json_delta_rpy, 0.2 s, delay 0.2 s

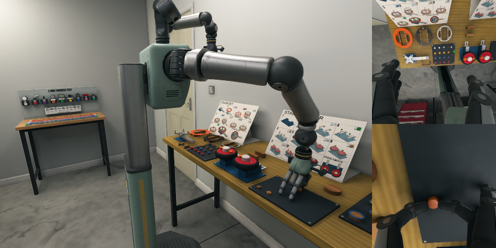R 493 -441 9, -1 0 -100, -99 -16 0, 15, tips 0 -19 129, 23 91 139, 0 14 131, -23 89 140. L 431 224 529, 0 0 -100, 0 -100 0, 126, tips 0 76 145, 23 -74 147, 0 -74 147, -23 -74 147. Base. Camera -208 -980 495, 34 91 -24, 93 -36 -3

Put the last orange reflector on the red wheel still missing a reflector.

{"right": {"position": {"x": -17.8, "y": 26.8, "z": 19.2}, "grip": 0.00, "index": {"index_x": 0.0, "index_y": -2.7, "index_z": 1.3}, "ring": {"ring_x": 0.0, "ring_y": 1.0, "ring_z": 0.1}}}
